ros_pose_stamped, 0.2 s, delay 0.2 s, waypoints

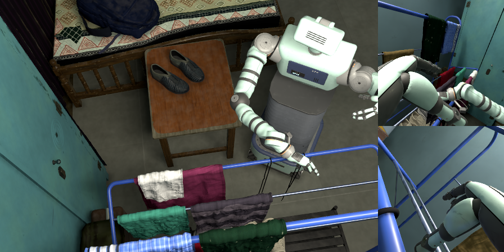R 574 168 1017, 11 50 -86, 20 84 51, 61, tips 13 -10 103, 13 89 104, 5 37 63. L 376 233 1299, 8 -87 -49, -99 -1 -14, 81, tips 13 10 103, 18 -89 104, 3 -89 105. Camera 1287 79 2578, -39 -26 -88, -45 89 -7
right_pose: {position: {x: 0.5742, y: 0.1678, z: 1.0170}, orientation: {x: 0.113, y: 0.957, z: 0.264, w: 0.028}}
right_gripper: {position: 0.0606}
right_thumb: {thumb_x: 0.0129, thumb_y: -0.0104, thumb_z: 0.1033}
right_index: {index_x: 0.0128, index_y: 0.0888, index_z: 0.1038}
right_middle: {middle_x: 0.0054, middle_y: 0.0369, middle_z: 0.0627}
left_pose: {position: {x: 0.3760, y: 0.2331, z: 1.2988}, orientation: {x: 0.589, y: -0.632, z: 0.399, w: 0.308}}
left_gripper: {position: 0.0806}
left_thumb: {thumb_x: 0.0127, thumb_y: 0.0103, thumb_z: 0.1033}
left_index: {index_x: 0.0178, index_y: -0.0890, index_z: 0.1043}
left_middle: {middle_x: 0.0034, middle_y: -0.0895, middle_z: 0.1053}

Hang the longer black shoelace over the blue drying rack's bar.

right_pose: {position: {x: 0.5605, y: 0.1609, z: 1.0805}, orientation: {x: 0.117, y: 0.957, z: 0.265, w: 0.028}}
right_gripper: {position: 0.0608}
right_thumb: {thumb_x: 0.0133, thumb_y: -0.0101, thumb_z: 0.1033}
right_index: {index_x: 0.0128, index_y: 0.0891, index_z: 0.1042}
right_middle: {middle_x: 0.0054, middle_y: 0.0369, middle_z: 0.0629}
left_pose: {position: {x: 0.3758, y: 0.2330, z: 1.2989}, orientation: {x: 0.586, y: -0.635, z: 0.397, w: 0.309}}
left_thumb: {thumb_x: 0.0127, thumb_y: 0.0102, thumb_z: 0.1033}
